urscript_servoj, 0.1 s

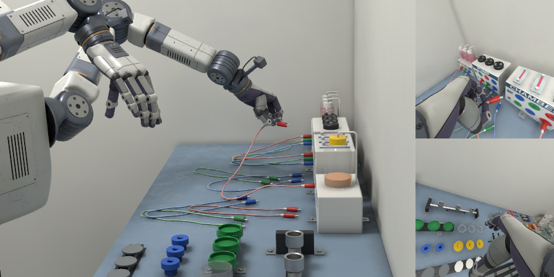R joints 124 8 -79 95 -92 101 -93, 445 75 345, 0 0 -100, 100 0 0, 96, tips 15 -12 123, 21 106 124, 4 106 125, -13 107 122, -28 104 102. L joints 30 132 -60 104 79 -37 106, 313 738 164, 41 1 -91, 6 -100 1, 0, tips 18 -37 106, 20 -52 108, 7 -44 67, -10 -41 59, -21 -41 54. Torso joints 625. Base. Camera 1346 -791 614, -62 74 -25, 77 63 -5
servoj([2.1717, 0.1348, -1.3773, 1.6622, -1.5979, 1.7613, -1.6214]) # right
rq_move(0) # right
set_thumb([0.015, -0.012, 0.123]) # right
set_index([0.021, 0.106, 0.124]) # right
set_middle([0.004, 0.106, 0.125]) # right
set_ring([-0.013, 0.107, 0.122]) # right
set_little([-0.028, 0.104, 0.102]) # right
servoj([0.5319, 2.3058, -1.0559, 1.8090, 1.3701, -0.6490, 1.8439]) # left
rq_move(255) # left
set_thumb([0.018, -0.037, 0.106]) # left
set_index([0.020, -0.052, 0.108]) # left
set_middle([0.007, -0.044, 0.067]) # left
set_ring([-0.010, -0.041, 0.059]) # left
set_little([-0.021, -0.041, 0.054]) # left
set_torso([0.625])
set_base([0.000, 0.000, 0.0000])

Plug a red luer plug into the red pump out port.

servoj([0.4939, 2.2731, -1.0516, 1.6913, 1.4176, -0.7248, 1.8785]) # left
set_thumb([0.018, -0.040, 0.105]) # left
set_index([0.020, -0.050, 0.107]) # left
set_little([-0.021, -0.040, 0.054]) # left
